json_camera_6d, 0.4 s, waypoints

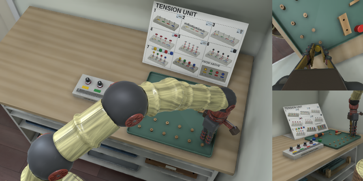R 293 186 1218, 2 57 82, 71 -59 39, 24. Camera 1153, -3 -56 -83
{"arm": {"position": [0.293, 0.186, 1.218], "rotation": [-0.706, -0.575, 0.414, 0.708, -0.591, 0.386], "gripper": 0.024}}

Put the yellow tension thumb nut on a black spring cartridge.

{"arm": {"position": [0.290, 0.173, 1.204], "rotation": [-0.706, -0.575, 0.414, 0.708, -0.593, 0.385], "gripper": 0.017}}
